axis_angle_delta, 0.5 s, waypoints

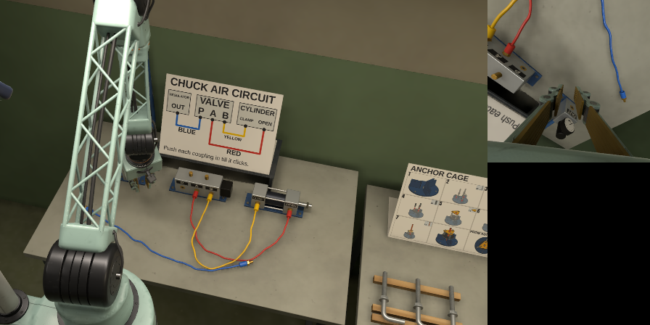R 581 105 108, 22 15 -96, -61 79 -2, 30. Base. Camera -427 -402 1563, 63 9 -77, 21 -98 5

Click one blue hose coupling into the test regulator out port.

position: -9.2 15.8 -1.9; rotation: 0.09 -0.04 1.00 33.8
base: 0.0 0.0 0.0
